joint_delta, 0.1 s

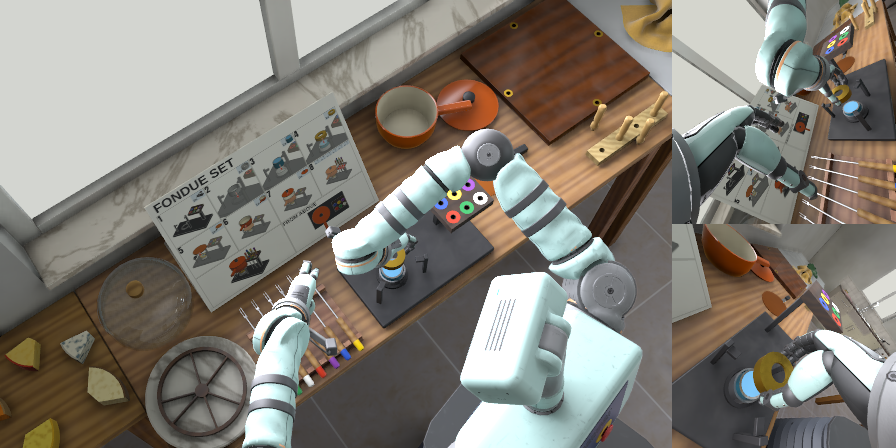R joints 120 39 -101 98 -118 132 -48, 457 -115 123, 0 -1 -100, -24 -97 1, 50, tips 13 6 104, 18 69 105, 3 68 105. L joints -41 143 66 109 138 -33 -1, 489 90 243, 11 -17 -98, -53 83 -20, 81, tips 13 10 103, 18 -89 104, 3 -90 105. Torso joints 184. Base. Camera 83 395 1558, 32 -31 -90, -76 -65 -5

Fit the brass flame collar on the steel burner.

R443486512497468476529485t500512499i500492499m500495499 L495501499501498504497500 T502 B500500500
